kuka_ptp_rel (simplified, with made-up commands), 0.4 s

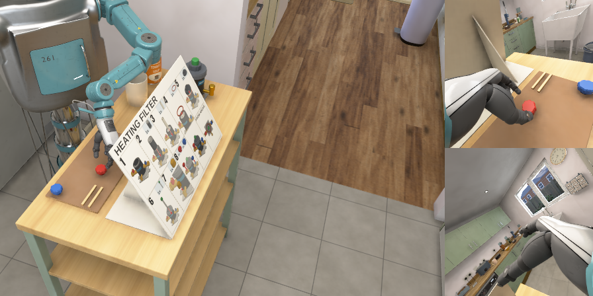R joints 48 71 19 117 -104 67 -81, 415 -378 526, 66 75 -6, 75 -65 14, 96, tips 15 -12 123, 21 106 124, 4 106 125. L joints 84 8 -88 75 47 -64 94, 587 -54 68, 7 -37 -93, -98 -19 1, 31, tips 15 -15 125, 15 -78 125, 6 -44 74. Torso joints 453. Base. Camera 1568 -367 1126, -55 45 -70, 57 82 8

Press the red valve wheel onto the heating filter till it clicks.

R: PTP_REL {A1 -0.67, A2 -0.49, A3 0.66, A4 0.29, A5 -0.27, A6 0.22, A7 -0.14}
L: PTP_REL {A1 -2.45, A2 -1.38, A3 -2.42, A4 -2.38, A5 -2.86, A6 3.37, A7 2.10}
L: GRIP(31.0)
SET_torso({t1 2.1})
